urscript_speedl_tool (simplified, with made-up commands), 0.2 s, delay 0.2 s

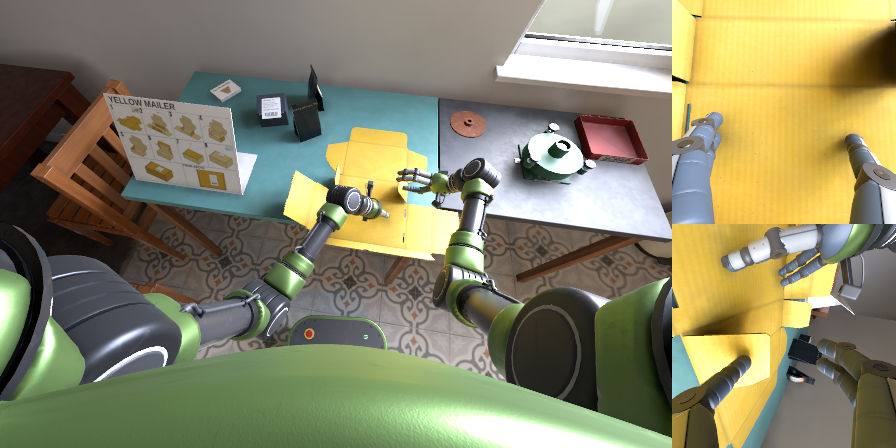R 231 745 509, -88 35 30, -40 -91 -10, 72, tips 0 -45 145, 12 44 147, -12 44 147. L 105 824 444, 7 91 41, 97 3 -23, 126, tips 0 77 144, 12 -74 147, -12 -77 146. Base. Camera 1622, 0 90 43, 100 0 0

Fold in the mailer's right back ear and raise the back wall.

right: speedl(in_tool([0.012, -0.031, 0.037, 0.00, 0.00, 0.00]), a=5)
right: rq_move(110)
right: set_thumb([0.000, 0.000, 0.000])
right: set_index([0.000, 0.000, 0.000])
right: set_middle([0.000, 0.000, 0.000])
left: speedl(in_tool([0.000, -0.001, -0.001, 0.00, 0.00, 0.00]), a=5)
left: rq_move(13)
left: set_thumb([0.000, 0.000, 0.000])
left: set_index([0.000, 0.000, 0.000])
left: set_middle([0.000, 0.007, 0.003])
set_base([0.000, 0.000, 0.00])
